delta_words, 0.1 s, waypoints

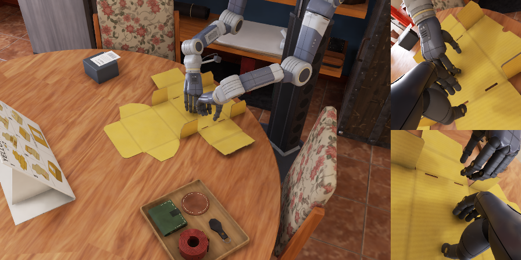R 27 1021 1253, -1 100 -1, 8 -1 -100, 57, tips 15 10 124, 21 83 125, 4 82 125, -12 83 122, -28 86 109. L 84 973 1136, -3 100 -2, 54 0 -84, 26, tips 15 -26 125, 21 -67 125, 4 -67 125, -12 -68 122, -28 -70 109. Base. Camera 1038, 1 68 73, 100 -2 0

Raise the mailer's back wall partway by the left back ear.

R right 1 down 12 away 3 tipaway 1 open 4t500501500i500509500m499503501r500500500l500500500 L near 1 tipaway 0 open 1t500500500i500500500m500500500r500500500l500500500 B500501500
